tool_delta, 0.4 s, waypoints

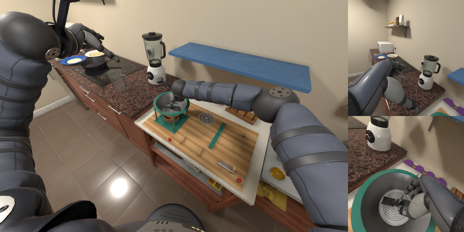R -4 455 542, -28 95 12, 37 0 93, 19, tips 15 23 125, 15 71 126, 6 43 74, -10 41 66, -22 39 59. L -233 134 453, 40 63 66, 62 34 -70, 96, tips 15 12 123, 21 -106 124, 4 -106 125, -13 -107 122, -28 -104 102. Base. Camera 1484, 0 73 69, 100 0 0

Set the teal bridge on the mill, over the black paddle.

R500500500500500500548t500466499i500534499m500500500l500500500 L500500500 B500500500
